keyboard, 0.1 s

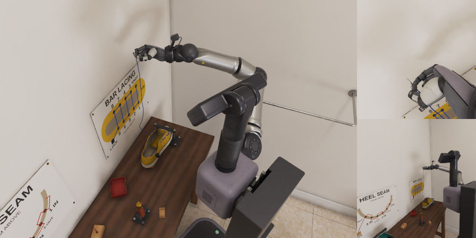R -160 517 797, -80 6 -59, -59 5 81, 0, tips 15 32 91, 16 43 91, 6 38 52, -8 36 47. Base. Camera 1098, 0 73 69, 100 0 0

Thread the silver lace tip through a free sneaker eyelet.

> a6 f15 w2 i6 j1
